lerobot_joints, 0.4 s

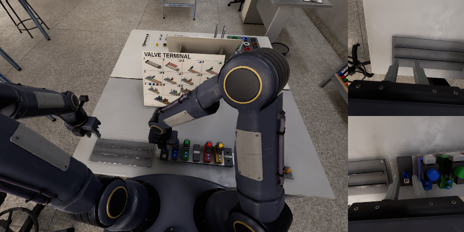R joints -42 51 6 111 -30 38 75, 303 77 78, -1 0 -100, -1 -100 0, 28. L joints -3 10 -37 123 -18 39 -21, 302 384 133, -1 0 -100, -1 -100 0, 32. Torso joints 556. Base. Head 6 57. Camera 42 9 737, 54 5 -84, 10 -100 0
{"right_j1.pos": -42.5, "right_j2.pos": 50.7, "right_j3.pos": 6.2, "right_j4.pos": 111.1, "right_j5.pos": -30.3, "right_j6.pos": 37.7, "right_j7.pos": 74.6, "right_grip.pos": 26, "left_j1.pos": -2.5, "left_j2.pos": 10.1, "left_j3.pos": -36.8, "left_j4.pos": 123.2, "left_j5.pos": -17.6, "left_j6.pos": 38.9, "left_j7.pos": -20.8, "left_grip.pos": 29, "t1.pos": 556.1, "forward.pos": 0.0, "left.pos": 0.0, "turn_left.pos": 0.0, "pan.pos": 5.6, "tilt.pos": 56.7}

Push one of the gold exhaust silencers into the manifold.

{"right_j1.pos": -37.6, "right_j2.pos": 34.6, "right_j3.pos": 8.9, "right_j4.pos": 118.0, "right_j5.pos": -26.5, "right_j6.pos": 46.1, "right_j7.pos": 67.6, "right_grip.pos": 26, "left_j1.pos": -2.5, "left_j2.pos": 10.1, "left_j3.pos": -36.8, "left_j4.pos": 123.2, "left_j5.pos": -17.5, "left_j6.pos": 39.0, "left_j7.pos": -20.8, "left_grip.pos": 29, "t1.pos": 556.0, "forward.pos": 0.0, "left.pos": 0.0, "turn_left.pos": 0.0, "pan.pos": 5.6, "tilt.pos": 56.7}
